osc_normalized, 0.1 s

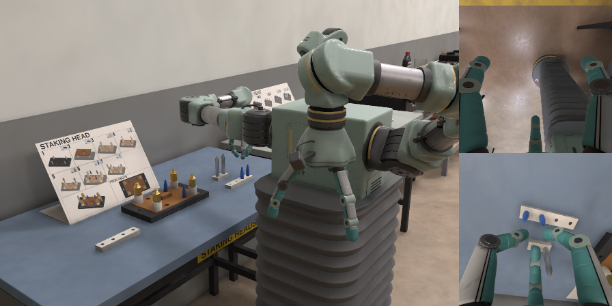R -324 -571 114, 1 0 -100, 96 -27 1, 26, tips 0 -21 146, 18 10 146, -18 10 146. L 485 229 366, 0 0 -100, 51 -86 0, 142, tips 0 82 147, 71 -41 147, -71 -41 147. Base. Camera 1139 570 698, -74 -61 -30, -63 77 -2

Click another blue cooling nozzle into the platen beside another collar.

[-0.015, 0.006, -0.043, -0.002, -0.002, 0.004, 0.63, 0.000, 0.000, 0.000, 0.000, 0.000, 0.000, 0.000, 0.000, 0.000, 0.000, 0.000, 0.000, 0.000, 0.000, 0.000, -1.00, 0.000, 0.000, 0.000, 0.000, 0.000, 0.000, 0.000, 0.000, 0.000, 0.000, 0.000, 0.000]
